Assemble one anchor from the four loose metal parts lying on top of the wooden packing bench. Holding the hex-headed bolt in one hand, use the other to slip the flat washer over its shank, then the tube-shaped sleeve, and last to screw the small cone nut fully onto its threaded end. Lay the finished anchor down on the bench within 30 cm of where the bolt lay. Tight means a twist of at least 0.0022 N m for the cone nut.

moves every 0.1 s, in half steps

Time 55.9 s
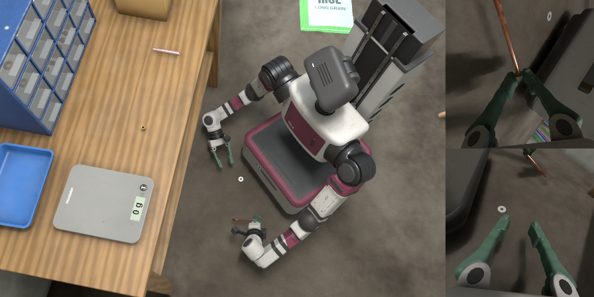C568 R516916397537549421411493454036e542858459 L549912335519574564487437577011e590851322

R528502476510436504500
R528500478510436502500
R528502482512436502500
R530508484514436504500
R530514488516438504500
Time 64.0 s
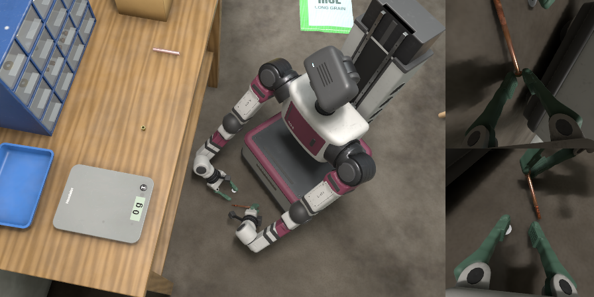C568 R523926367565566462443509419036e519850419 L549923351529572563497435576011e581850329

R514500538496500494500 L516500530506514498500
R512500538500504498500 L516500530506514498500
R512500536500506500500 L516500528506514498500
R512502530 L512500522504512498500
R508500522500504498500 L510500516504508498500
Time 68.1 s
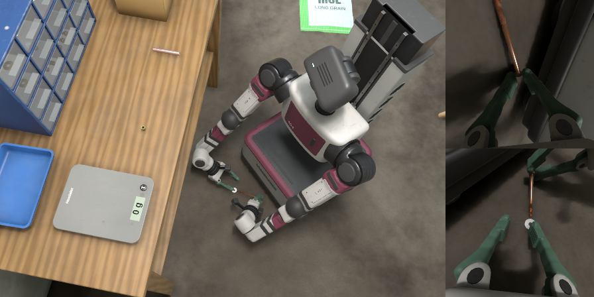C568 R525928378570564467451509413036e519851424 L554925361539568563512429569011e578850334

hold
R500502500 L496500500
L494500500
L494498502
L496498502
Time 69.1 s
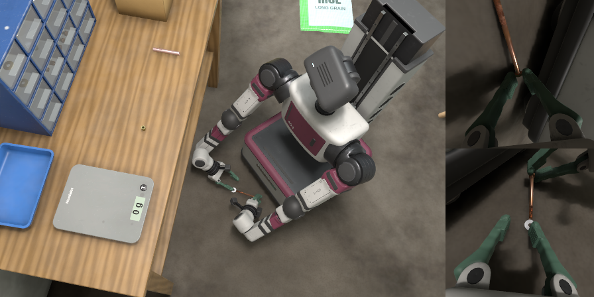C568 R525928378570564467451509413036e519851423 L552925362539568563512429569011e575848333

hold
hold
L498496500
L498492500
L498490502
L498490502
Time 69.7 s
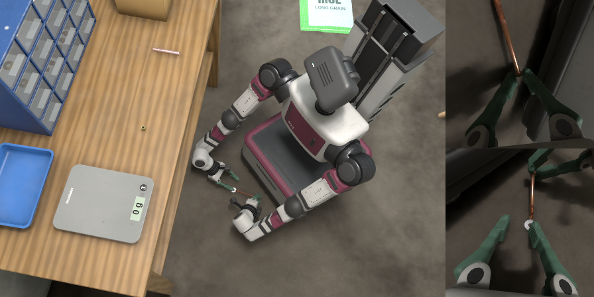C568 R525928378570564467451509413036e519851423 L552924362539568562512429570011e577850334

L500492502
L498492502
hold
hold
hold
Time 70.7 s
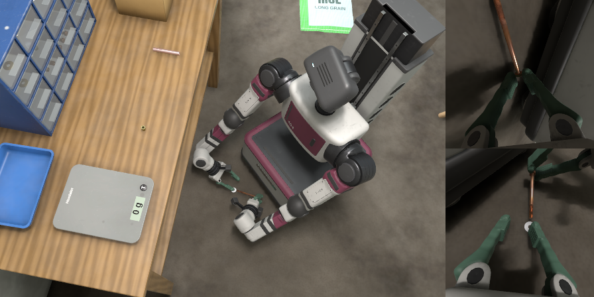C568 R526927378570564467451509413036e521852425 L553924362539567563512429569011e580851335

R502504500 L502508498
R500504500 L500508500
R500504500 L500506500
hold
hold
hold
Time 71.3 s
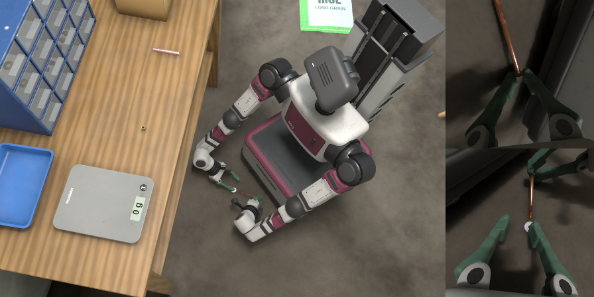C568 R526928378570563467451509413036e520852424 L553925361539568563512429569011e578850334

hold
hold
R498504502
hold
hold
hold
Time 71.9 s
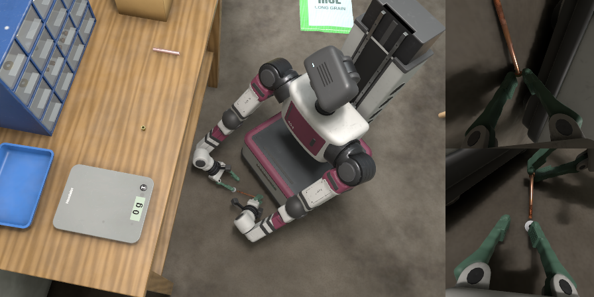C568 R526928378570563467451509413036e520851424 L553925361539568563512429569011e578850334

L498502500
R498504502 L496502502
hold
L496500502
hold
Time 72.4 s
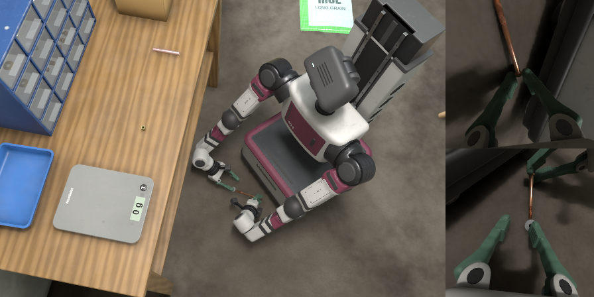C568 R525928378570563467451508413036e519851424 L552925362539568563512429569011e576849333

hold
hold
hold
hold
hold
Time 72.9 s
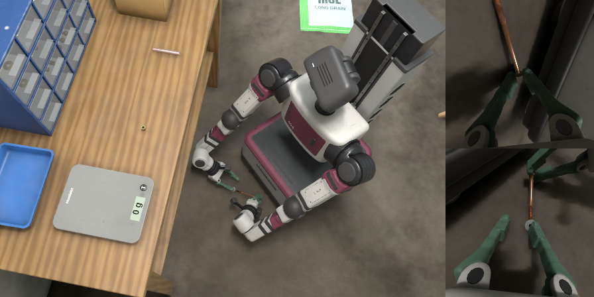C568 R525928378570564467451508413036e519851424 L552925362539568563512429569011e576848333

L498500500
L494498502
L492498502
L494498502
L496496502
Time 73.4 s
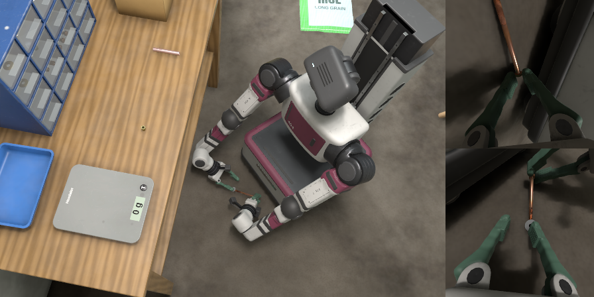C568 R525928378570564467451509413036e519851424 L551925362539568563512429569011e573846332

hold
hold
L500500500
hold
hold
hold
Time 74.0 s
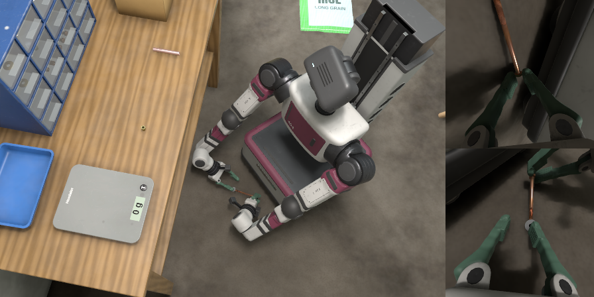C568 R525928378570564467451509413036e519851424 L551925362539568563512429569011e574847333

R500500502 L498498500
R500498502
R498496502
R496494502
R494494500500500502500
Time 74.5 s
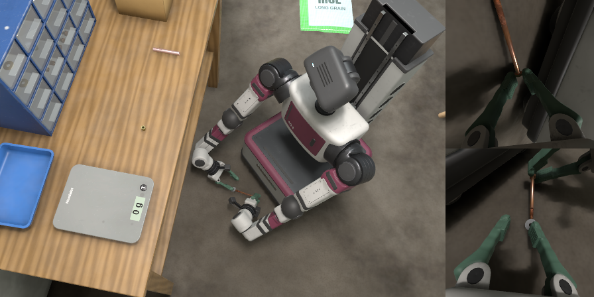C568 R525927378570564467451509413036e520851425 L550924362539568563512429569011e574847333

R492498496500496506500
R490500490498492510500
R490502486498488514500
R492502484498486516500 L498498500
R494502484498488514500 L498496502
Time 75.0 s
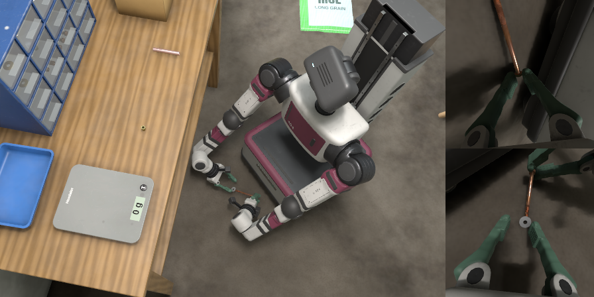C568 R522927376565570472458503409036e521852424 L550924362539568563512429569011e573847333

R496504486500490512500 L498496502
R502504488500494508500 L498498500
R508504492 L498498500
R510504494
R508502496
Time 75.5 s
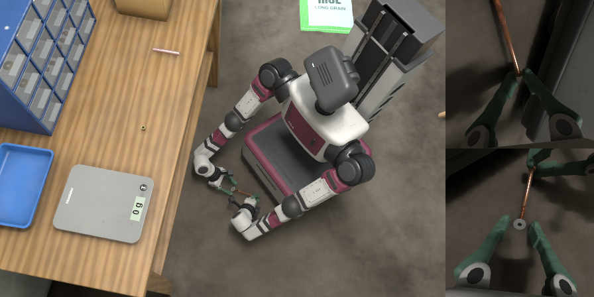C568 R523928373562574475462501407036e522852422 L550924363539568563512429569011e574847333

R506502498
hold
hold
hold
R502500500
R506500498500502500500
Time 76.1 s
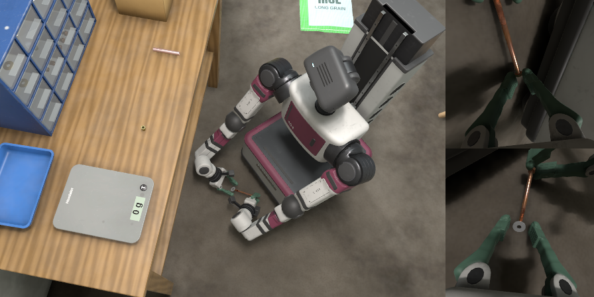C568 R524929372562574475462501407036e523852422 L550924363539568563512429569011e574847333

R508500498
R506502498500502500500
hold
hold
hold
R502500500500500500492
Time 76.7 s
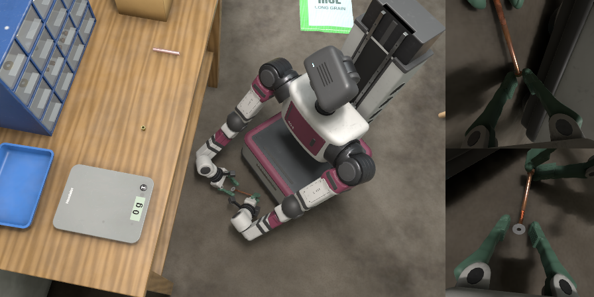C568 R525929372562574474461500408036e524853422 L550924363539568563512429569011e574847333

hold
hold
hold
hold
hold
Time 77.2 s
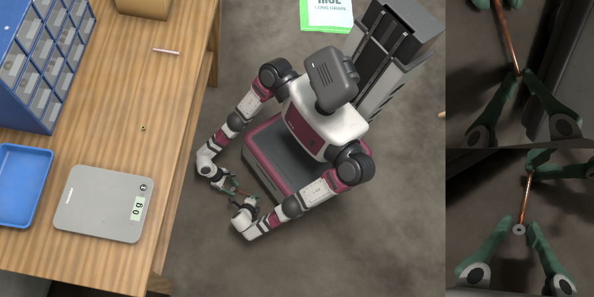C568 R525929372562574474461500408028e525853422 L550924363539568563512429569011e574847333

hold
hold
R500500500500500500493
hold
hold
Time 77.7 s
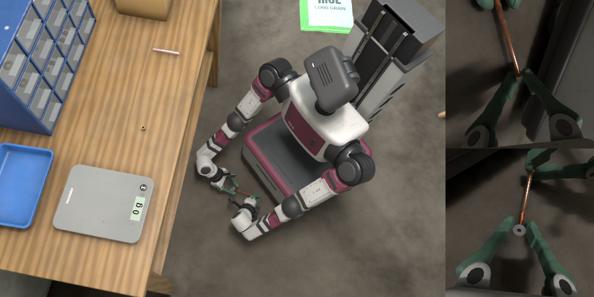C568 R525929372562574474461501408022e525853422 L550924363539568563512429569011e574847333

hold
hold
hold
hold
hold
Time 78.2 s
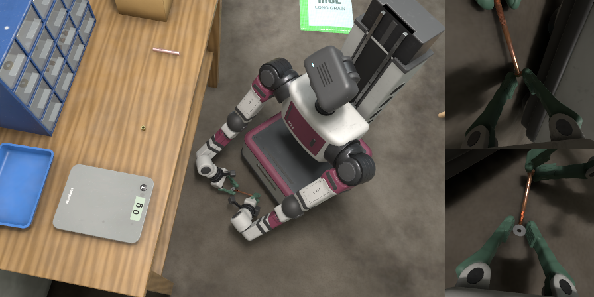C568 R525929372562574474461501408021e524853422 L550924363539568563512429569011e574847333

hold
hold
R500500500500500500497
hold
hold
hold
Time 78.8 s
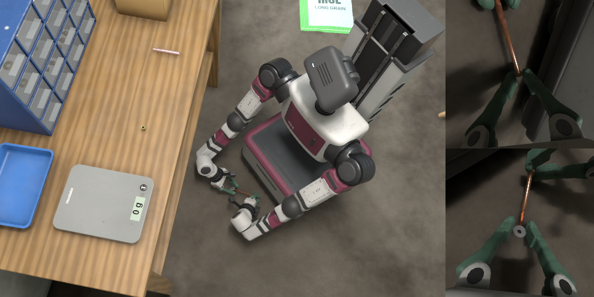C568 R525929372562574474461501408018e524853422 L550924363539568563512429569011e574847333

hold
hold
hold
hold
L502498498
R500498500500500500497 L508498496
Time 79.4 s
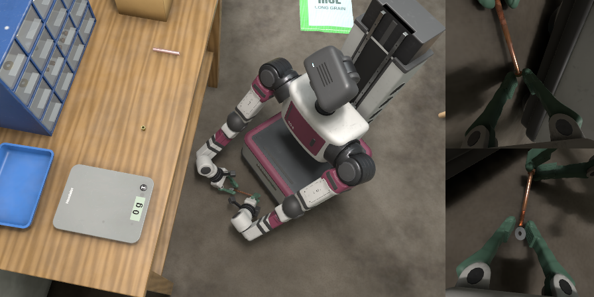C568 R525929372562574474461501408018e524853422 L550923362539568563512429569011e575848334

R498498500 L512498496
L514496496
R498498502500500500493 L514496496
R496498504500500500494 L514498494
R496498504 L512498496
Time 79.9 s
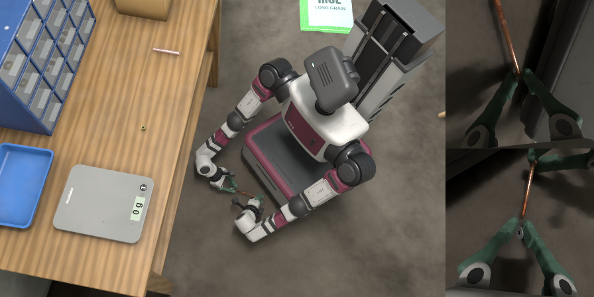C568 R525928373562574474461501408008e524853423 L554923361539568563512429569011e582852336

R496498502 L508498498
R498498504
R498498504
R498498502
hold
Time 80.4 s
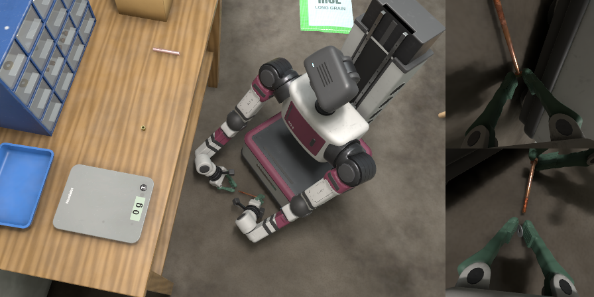C568 R524928373562574474461501408008e524853424 L555923361539568563512429569011e583853336

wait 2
R500500500500500500503
R500498502500500500503
R500498502500500500503
R500498502500500500503
R500496500
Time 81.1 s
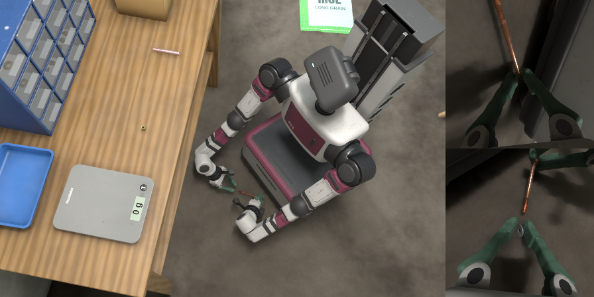C568 R524927374562574474461501408011e525854424 L555923361539568563512429569011e583853336

R500494500500500500496
R500494500
R500496502
R500496500
R500496500
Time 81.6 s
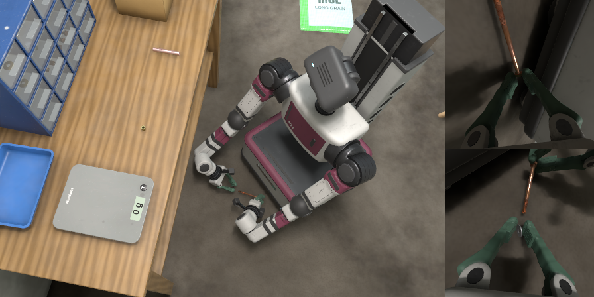C568 R524926374562574474461501408011e525854425 L555923361539568563512429569011e583853336

hold
hold
hold
hold
hold
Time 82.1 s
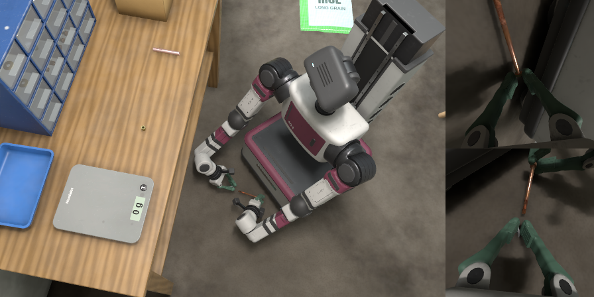C568 R524926374562574474461501408004e526854425 L555923361539568563512429569011e583853336

R500500500500500500495
hold
hold
hold
R498496500
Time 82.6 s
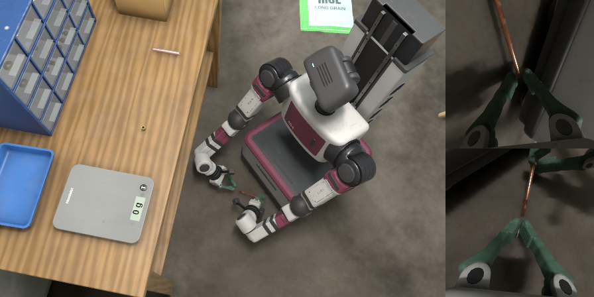C568 R524926374562574474461501408001e526854425 L555923361539568563512429569011e583853336

R498492500
R498488502
R498486502
R498486502
R498486500
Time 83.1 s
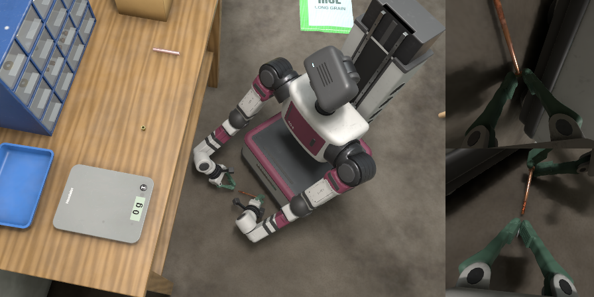C568 R523923374562574474461501408000e527855427 L555923361539568563512429569011e583853336

R498488500
R498492500
R500496500
R500498500
hold
hold
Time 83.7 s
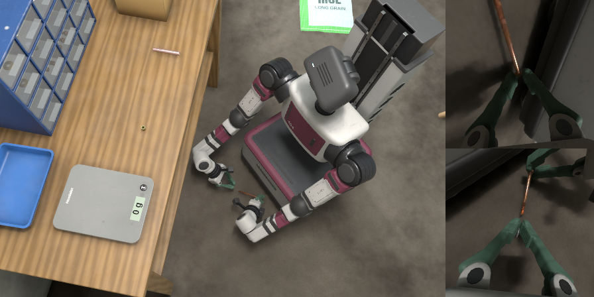C568 R523921374562574474461501408000e527855427 L555923361539568563512429569011e583853336

R496494504496508498500
R492486510490516494500
R488478516484526490500
R484474522480534486500
R482472528476542484500
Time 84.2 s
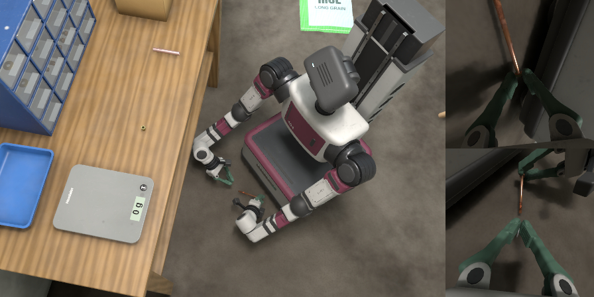C568 R520916378560566455444494417000e530857437 L555923361539568563512429569011e583853336

R480474536476552484500
R478482542478558486500
R476490546480560488500
R474494548484560490500
R475496550486562492500
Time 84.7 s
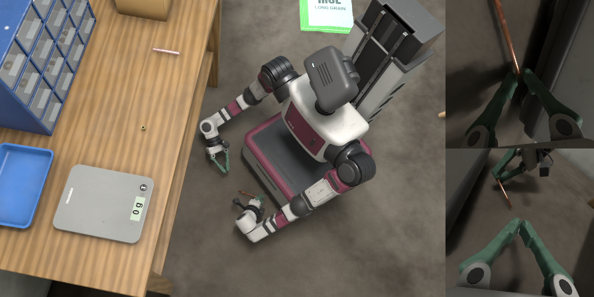C568 R514912389532548418409491459000e544859458 L555923361539568563512429569011e583853336

R477500552488562490500
R479504550490560490500
R484508544494554492500
R488512536498548492500
R492514528498536492500
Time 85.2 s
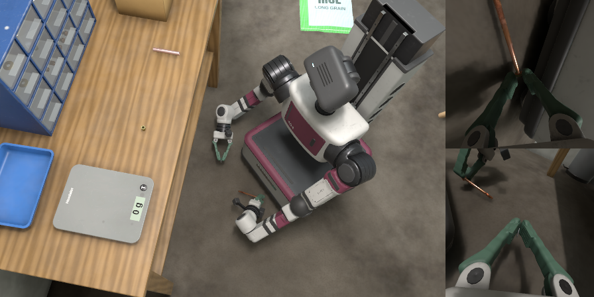C568 R509913402490540409401498510000e561857466 L555923361539568563512429569011e583853336

R498512522500524494500
R500506512502514498500
hold
hold
R500500500
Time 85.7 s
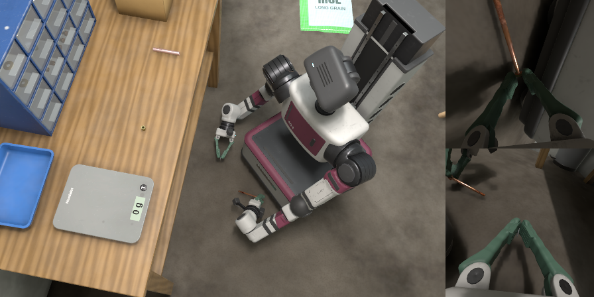C568 R509914405480541411402500522000e566856466 L555923361539568563512429569011e583853336

R500498500 L500496500
R500492500e498492500 L500490500e500490500
R500484500e498482498 L500484500e498480498
R500478500e498476498 L500478498e498474498
R500472500e498472500 L500472500e500472500
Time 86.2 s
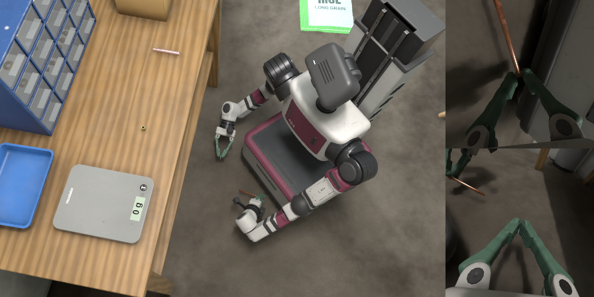C568 R508910405480541411402500522000e566853466 L555918361539568563512429569011e583850336

R500466500e498466500 L500466500e500466500
R500460500e500462500 L500460500e502462502
R500454500e500458502 L500456500e506462502
R500450500e502458504 L500450500e508464506
R500454500e502458502 L500452500e506464504
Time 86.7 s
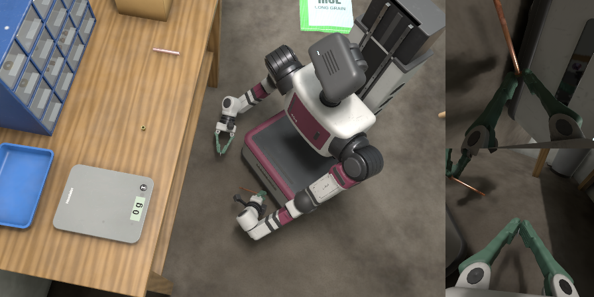C568 R508898405480541411402500522000e566842467 L554906361539568562512429570011e584840337

R500458500e500460500 L500458500e502462502
R500460500e498462500 L500460500e500462500
R500462500e498462500 L500460500e500462500
R500464500e498462498 L500464500e500460500
R500462500e498462498 L500464500e500460500
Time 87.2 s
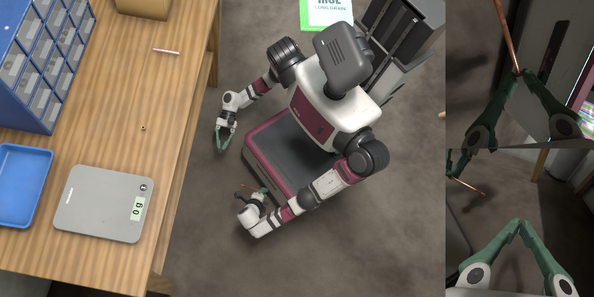C568 R508887405480541411402500522000e566831467 L555895361539568563512429569011e585829337

R500462500e498462498 L500462500e500460500
R500460500e498460500 L500460500e500460500
R500458500e500460500 L500458500e502462502
R500460500e500460500 L500460500e502462502
R500462500e498462498 L500462500e500460500
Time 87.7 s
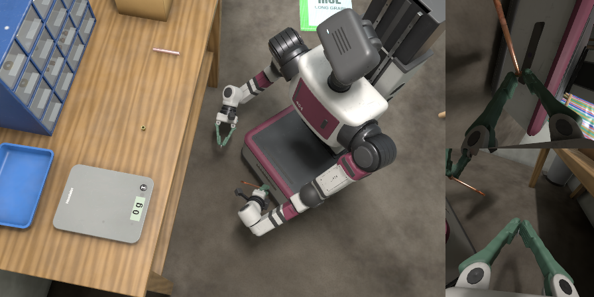C568 R508876405480541411402500522000e566820467 L555884361539568563512429569011e585818337

R500462500e498462498 L500462500e498460500
R500462500e498462498 L500462500e500460500
R500462500e498462498 L500462500e500460500
R500462498e498462498 L500462500e500460500
R500458500e500460500 L500458500e502462502
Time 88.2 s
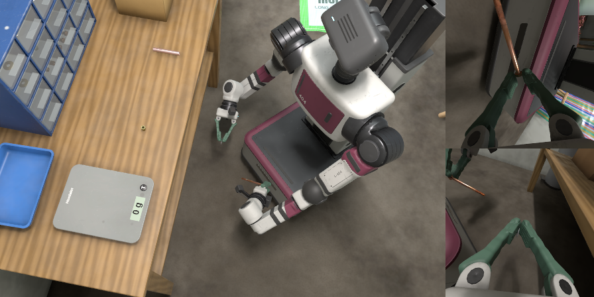C568 R508865405480541411402500522000e566809467 L555873361539568563512429569011e585807337

R500458500e500460500 L500458500e502462500
R500460500e500460500 L500460500e500460500
R500462500e498462498 L500462500e500460500
R500462500e498462498 L500462500e500460500
R500462500e498462498 L500462500e498460498
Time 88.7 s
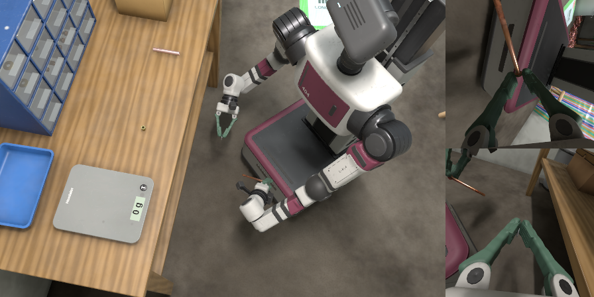C568 R508854405480541411402500522000e566798467 L555862361539568563512429569011e585796337

R500460500e500460500 L500460500e500460500
R500460500e500460500 L500460500e500460500
R502460500e500460500 L500460500e502460500
R500462500e498460498 L500462500e500460500
R500460500e498460500 L500460500e500460500
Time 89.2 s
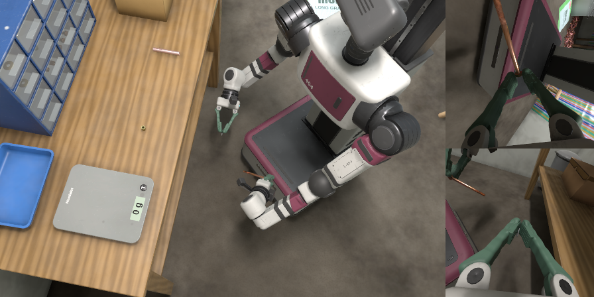C568 R508843405480541411402500522000e566787467 L555851361539568563512429569011e585785337

R500460500e500460500 L500460500e500460500
R500460500e500460500 L500460500e500460500
R500458500e500460500 L500458500e502462500
R500460500e498460500 L500460500e502462500
R500462500e498462500 L500462500e500460500
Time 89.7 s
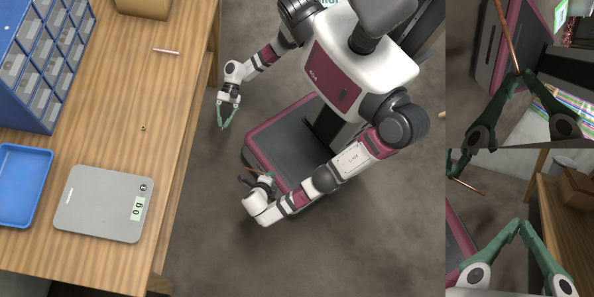C568 R508831405480541411402500522000e566775467 L555840361539568563512429569011e585774337

R500462500e498462498 L500462500e500460500
R500460500e500460500 L500460500e500460500
R500460500e500460500 L500460500e502460500
R500462500e500462500 L500460500e500460500
R500464500e498462498 L500462500e500460498
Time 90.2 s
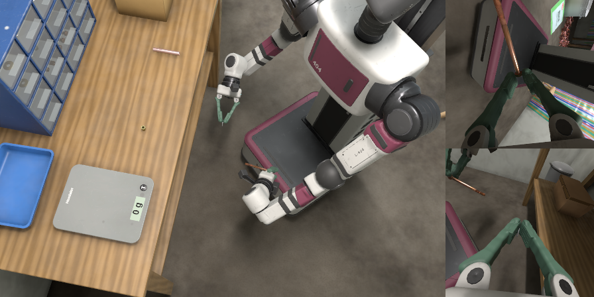C568 R508821405480541411402500522000e566764467 L555829361539568563512429569011e585763337

R500466500e496462496 L500468500e496458496
R502472500e494464494 L500474500e492456494
R502480500e496474494 L500480498e494468496
R500486500e498486498 L500486498e500484500
R500492500e500494500 L500492500e502496502
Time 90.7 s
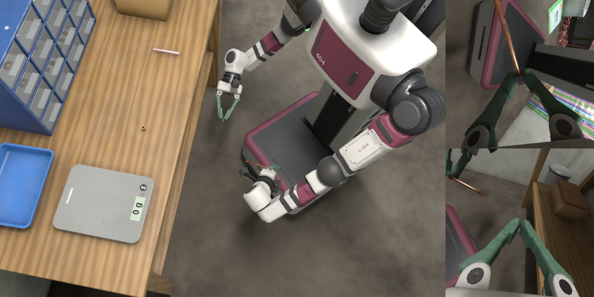C568 R508815405480541411402500522000e565756466 L555823361539568563512429569011e583753336

hold
R500498500
hold
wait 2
R500494500 L500494500e500496500
R500486500e498486500 L500486500e500488500
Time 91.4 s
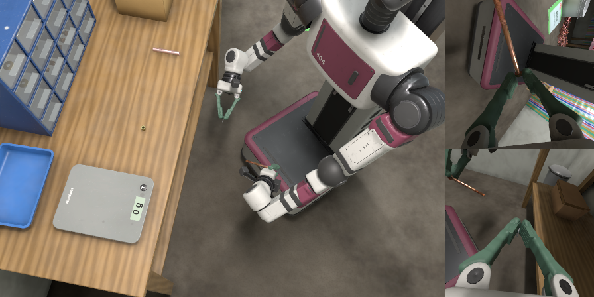C568 R508814405480541411402500522000e566756466 L555822361539568563512429569011e583753336

R500478500e498478500 L500478500e500478500
R500470500e498470500 L500470500e500468500
R500462500e500462500 L500462500e502464500
R500454500e502458502 L500454500e506464504
R500450500e504458506 L500450500e508466506
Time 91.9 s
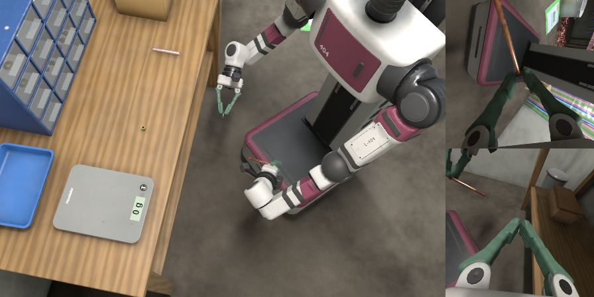C568 R508803405480541411402500522000e566747467 L555811361539568563512429569011e584745336

R500456500e502460502 L500454500e504464502
R500458500e500460500 L500458500e502462502
R500460500498500500500e498462498 L500462500e500460500
R502462500e498462500 L500462500e500460500
R500460500e500460500 L500458500e502462500
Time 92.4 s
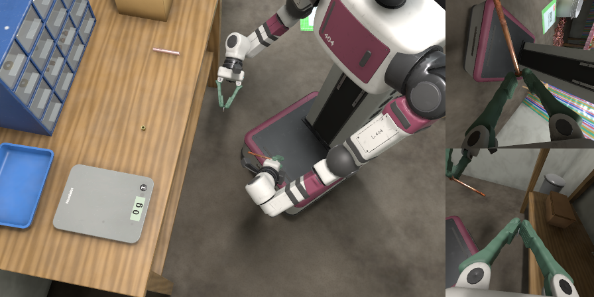C568 R508792405480540411402500522000e566736467 L554800361539568563512429569011e585734337

R500460500e498460500 L500460500e502460500
R500460500e500460500 L500460500e500460500
R500462500e500460500 L500460500e500460500
R500462500e498460498 L500462500e500460500
R500460498e500460500 L500460500e500460500
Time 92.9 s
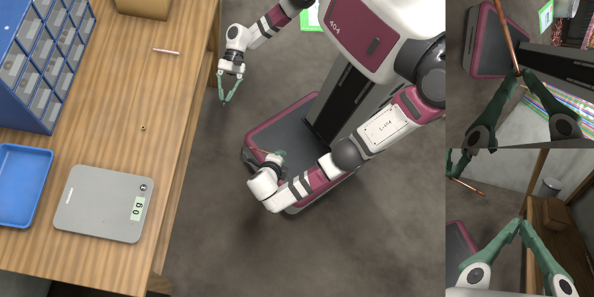C568 R508781405480540411402500522000e566725467 L554789361539568563512429569011e585723337

R500460500e500460500 L500460500e500460500
R500460500e500460502 L502460500e502460500
R500462500e500460500 L500462500e500460500
R500460500e500460500 L500460500e500460500
R500458500e500460502 L500460500e500460500
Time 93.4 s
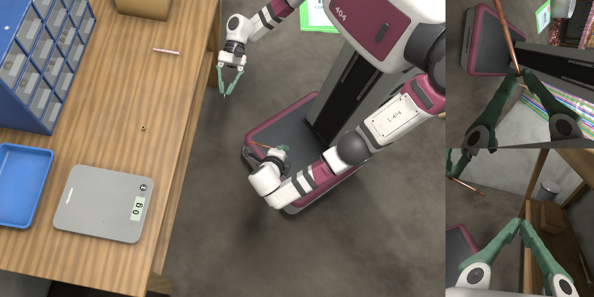C568 R508769405480540411402500522000e566714467 L554777361539568563512429569011e585712337

R500460500e500460502 L500460500e502462500
R500462500e500462500 L500460500e500462500
R500462500e498462500 L500462500e500460500
R500462500e500460500 L500462500e500460500
R500460500e500460500 L500460500e500460500
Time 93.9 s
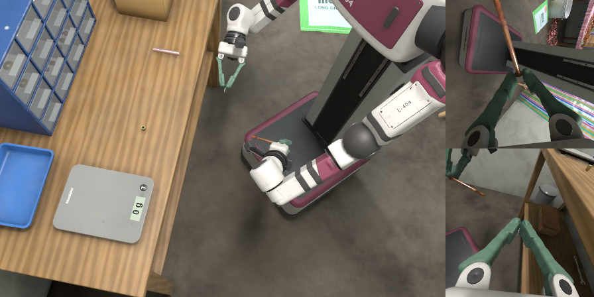C568 R508759405480540411402500522000e566703467 L554767361539568563512429569011e585701337

R500460500e500460500 L500460500e500460500
R502462500e500460500 L500462500e500460498
R502466500e498462498 L500466500e496458498
R500474500e494464494 L500474500e490454494
R500482500e494474494 L500482498e494468494
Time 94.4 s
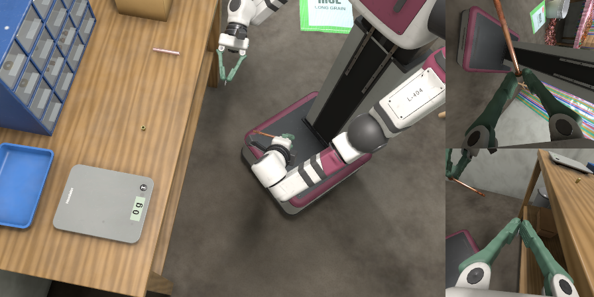C568 R508750405480540411402500522000e566692466 L555758361539567563512429569011e583689336

R500490500e498488500 L500490498e500488500
hold
hold
hold
R500498498 L496498500500500502500
R498486488496502494500 L484492494502498508500
